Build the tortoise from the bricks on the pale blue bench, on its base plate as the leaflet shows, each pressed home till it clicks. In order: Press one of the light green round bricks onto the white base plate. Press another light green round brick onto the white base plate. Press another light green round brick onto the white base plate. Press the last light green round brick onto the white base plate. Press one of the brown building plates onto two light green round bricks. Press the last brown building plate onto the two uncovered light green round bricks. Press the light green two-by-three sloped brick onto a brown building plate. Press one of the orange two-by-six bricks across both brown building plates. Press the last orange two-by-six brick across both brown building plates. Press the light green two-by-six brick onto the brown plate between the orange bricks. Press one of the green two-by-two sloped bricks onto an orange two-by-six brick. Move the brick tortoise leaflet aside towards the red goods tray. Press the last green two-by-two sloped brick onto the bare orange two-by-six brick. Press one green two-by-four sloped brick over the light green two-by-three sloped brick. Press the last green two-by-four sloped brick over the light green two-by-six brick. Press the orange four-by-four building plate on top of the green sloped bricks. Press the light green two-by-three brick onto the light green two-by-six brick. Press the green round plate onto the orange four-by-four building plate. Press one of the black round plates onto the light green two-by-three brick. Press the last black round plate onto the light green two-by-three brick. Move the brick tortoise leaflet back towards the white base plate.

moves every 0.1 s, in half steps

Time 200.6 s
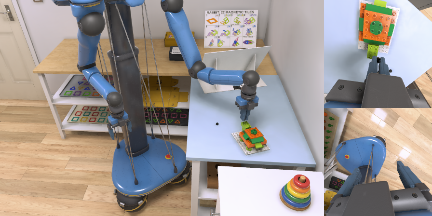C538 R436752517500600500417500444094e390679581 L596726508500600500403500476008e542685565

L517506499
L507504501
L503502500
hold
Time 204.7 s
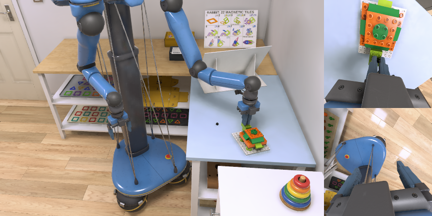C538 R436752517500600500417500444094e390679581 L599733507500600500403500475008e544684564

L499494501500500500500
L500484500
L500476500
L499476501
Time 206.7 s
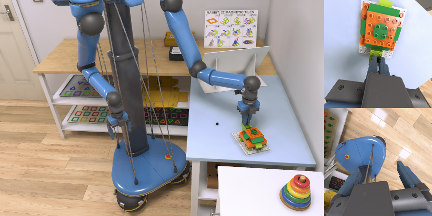C538 R436752517500600500417500444094e390679581 L599733508501600499403501475008e543684565

hold
L499508501
L499494501
L500484500
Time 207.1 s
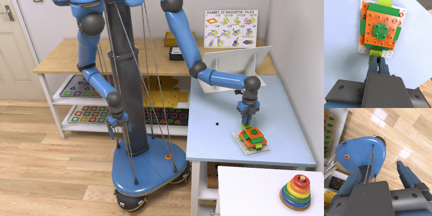C538 R436752517500600500417500444094e390679581 L599733508500600500403500475008e543685565

L500476500
L499476501
L499476501
L500486500
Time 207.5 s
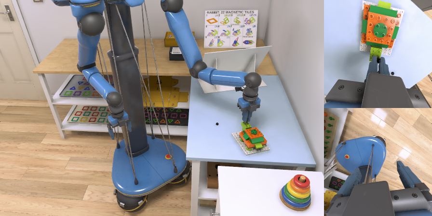C538 R436752517500600500417500444094e390679581 L599728508501600500403500475008e544684564

L501496499
hold
hold
hold
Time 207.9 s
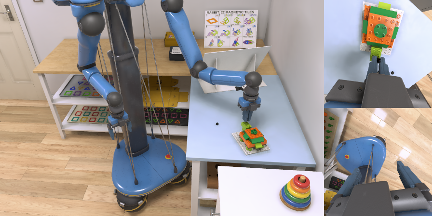C538 R436752517500600500417500444094e390679581 L599727508500600500403500475008e544684564

L495494520500496500500
L490496540500494500500
L485520554500494500500
L484548561501494501500
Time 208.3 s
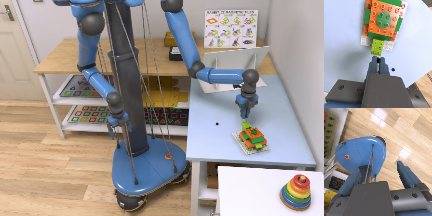C538 R436752517500600500417500444094e390679581 L597728515500600500404500472008e541687569

L485560560500494500500
L488560551500494500500
L490550540500494500500
L492536526
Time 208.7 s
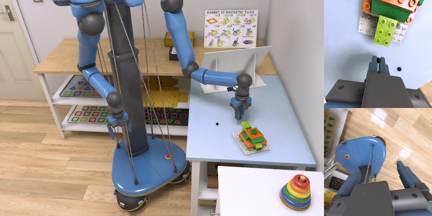C538 R436752517500600500417500444094e390679581 L594741526500600500405500468008e534692578

L496520513
L499508504
L500502503
hold
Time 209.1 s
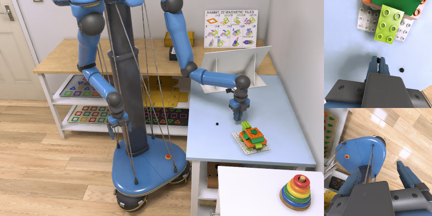C538 R436752517500600500417500444094e390679581 L594744528500600500406500467008e533692579

L500500500
hold
hold
L500514500
L500528500
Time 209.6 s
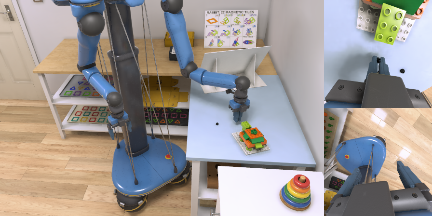C538 R436752517500600500417500444094e390679581 L594746528500600500406500467008e533692579

L500530500
L500524500
L500518500
L499514501500500500519
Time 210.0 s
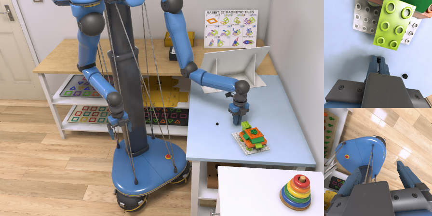C538 R436752517500600500417500444094e390679581 L594751528500600500406500467008e532692580

hold
hold
hold
hold
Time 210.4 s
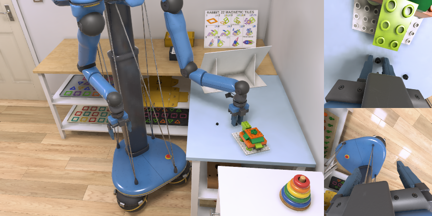C538 R436752517500600500417500444094e390679581 L594752528500600500406500467027e532692580

hold
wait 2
L500492500
L501484499
L501476499
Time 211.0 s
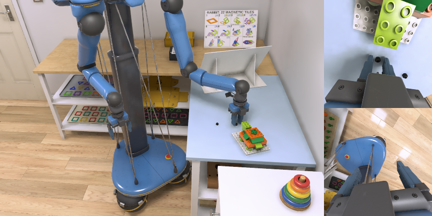C538 R436752517500600500417500444094e390679581 L594750528500600500406500467027e532692580

L500472500
L499472501500508500500
L499474501500516500500
L500476500500522500500
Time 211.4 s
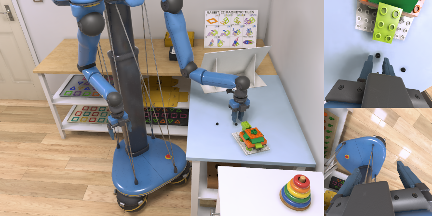C538 R436752517500600500417500444094e390679581 L594745528500600500404500471027e532692580

L500480500500524500500
hold
L500498500501504501500
hold
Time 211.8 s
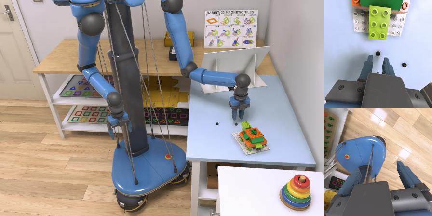C538 R436752517500600500417500444094e390679581 L594741528500600500401500484027e533692579

hold
hold
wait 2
L499526501
L499550501
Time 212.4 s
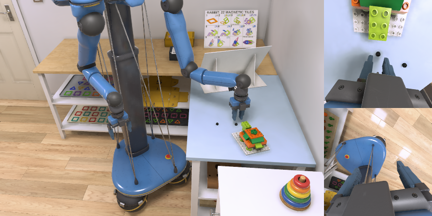C538 R436752517500600500417500444094e390679581 L594744528500600500401500484027e533692579

L499544501
L500526500
L500514500
L500508500
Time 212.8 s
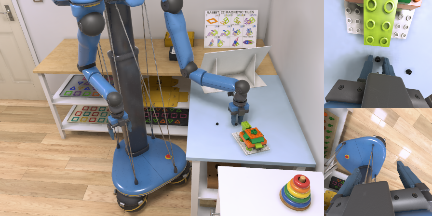C538 R436752517500600500417500444094e390679581 L593751529500600500401500484027e532692580

L500504500
hold
hold
L500498500499500499473
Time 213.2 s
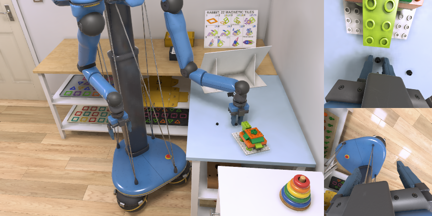C538 R436752517500600500417500444094e390679581 L593751529500600500401500484027e532692580

hold
hold
hold
hold
